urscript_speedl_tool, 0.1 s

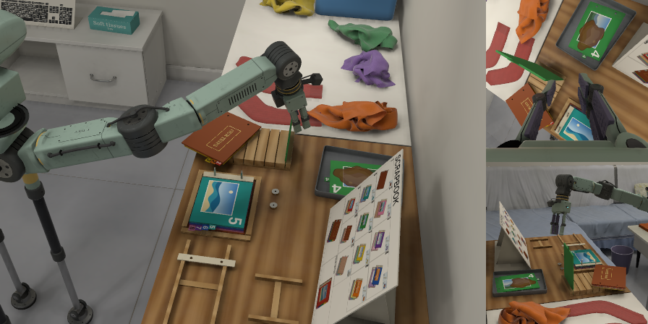R 161 945 1207, 24 92 29, 33 21 -92, 40. Base. Camera 1191, 1 68 74, 100 -1 0

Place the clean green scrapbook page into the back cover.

speedl(in_tool([0.017, -0.083, 0.002, 0.58, 0.10, -1.53]), a=5)
rq_move(170)
set_base([0.000, 0.000, 0.00])
